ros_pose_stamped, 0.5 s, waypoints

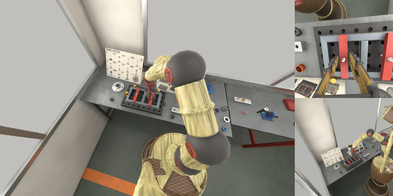R 503 191 90, -2 -10 -100, 19 98 -10, 41. Base. Camera 43 199 891, 49 3 -87, 7 -100 0
pose: {position: {x: 0.5031, y: 0.1909, z: 0.0903}, orientation: {x: -0.095, y: -0.994, z: 0.049, w: 0.007}}
gripper: {position: 0.0405}
base: {forward: 0.0000, left: 0.0000, turn_left: 0.000}

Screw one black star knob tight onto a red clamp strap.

pose: {position: {x: 0.4969, y: 0.1822, z: 0.1234}, orientation: {x: -0.095, y: -0.994, z: 0.045, w: 0.005}}
gripper: {position: 0.0599}
base: {forward: 0.0000, left: -0.0001, turn_left: 0.000}
